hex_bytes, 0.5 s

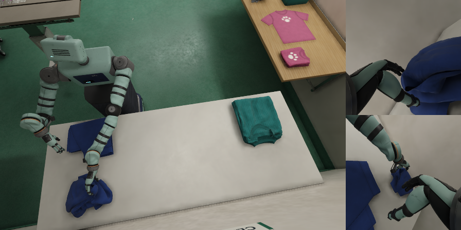R -668 945 190, -1 100 -9, 57 -6 -82, 65, tips 13 0 105, 18 78 106, 3 78 105. L -479 1060 -40, 9 84 -54, 11 53 84, 72, tips 13 3 104, 18 -82 106, 3 -81 105. Base. Camera 1147, 0 93 37, 100 0 0

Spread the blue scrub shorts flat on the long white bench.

80080080080080080031F80080080080080080080080080080080080080080080058180379C8017FE859801801864800800800800
